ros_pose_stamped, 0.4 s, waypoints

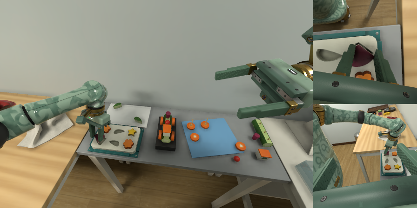R 367 -124 399, -15 97 -20, 99 15 1, 110. L 416 304 64, -35 11 -93, 33 94 -1, 34. Base. Camera 130 9 579, 71 8 -70, 11 -99 0
right_pose: {position: {x: 0.3669, y: -0.1237, z: 0.3990}, orientation: {x: -0.503, y: -0.589, z: -0.415, w: 0.478}}
right_gripper: {position: 0.1100}
left_pose: {position: {x: 0.4164, y: 0.3044, z: 0.0645}, orientation: {x: -0.164, y: -0.968, z: -0.027, w: 0.186}}
left_gripper: {position: 0.0345}
base: {forward: 0.0000, left: 0.0000, turn_left: 0.000}

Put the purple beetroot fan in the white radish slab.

right_pose: {position: {x: 0.3664, y: -0.1234, z: 0.3993}, orientation: {x: -0.503, y: -0.588, z: -0.416, w: 0.477}}
left_pose: {position: {x: 0.4151, y: 0.3045, z: 0.0573}, orientation: {x: -0.166, y: -0.968, z: -0.026, w: 0.185}}
left_gripper: {position: 0.0249}
base: {forward: 0.0001, left: 0.0001, turn_left: 0.000}
